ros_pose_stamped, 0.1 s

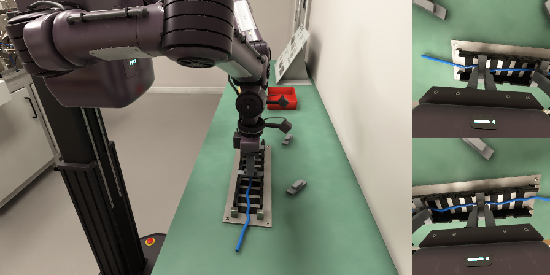R 426 -34 58, 1 0 -100, 0 -100 0, 13. L 426 110 58, 0 0 -100, 1 -100 0, 13. Base. Camera 453 -666 524, -20 85 -49, 98 20 -6
right_pose: {position: {x: 0.4259, y: -0.0343, z: 0.0583}, orientation: {x: -1.000, y: 0.000, z: -0.005, w: 0.001}}
right_gripper: {position: 0.0131}
left_pose: {position: {x: 0.4261, y: 0.1097, z: 0.0582}, orientation: {x: -1.000, y: -0.003, z: -0.002, w: 0.001}}
left_gripper: {position: 0.0132}
base: {forward: 0.0000, left: 0.0000, turn_left: 0.000}

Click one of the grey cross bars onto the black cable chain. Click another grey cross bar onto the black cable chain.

right_pose: {position: {x: 0.4281, y: -0.0348, z: 0.0611}, orientation: {x: -1.000, y: 0.000, z: -0.001, w: 0.001}}
right_gripper: {position: 0.0001}
left_pose: {position: {x: 0.4273, y: 0.1101, z: 0.0600}, orientation: {x: -1.000, y: -0.002, z: 0.003, w: 0.000}}
left_gripper: {position: 0.0002}
base: {forward: 0.0001, left: -0.0001, turn_left: 0.000}
